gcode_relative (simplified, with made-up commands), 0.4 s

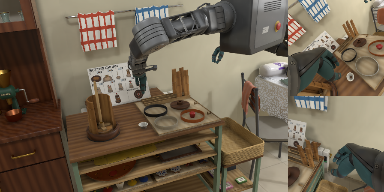R 396 -307 271, 16 39 -91, 92 -39 0, 24, tips 15 28 124, 24 66 125, 6 66 126, -10 41 66. L 395 345 260, 5 -2 -100, -77 63 -6, 23, tips 15 -28 125, 24 -66 126, 6 -66 125, -10 -40 66. Base. Camera -602 1123 749, 73 -57 -38, -64 -76 -8

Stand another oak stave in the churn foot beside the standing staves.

T1 G91 G1 X0.0 Y0.0 Z0.0 A0.0 B0.0 C0.0 S23.9
T2 G91 G1 X35.0 Y-93.5 Z-0.4 A-0.5 B-0.4 C3.4 S23.1
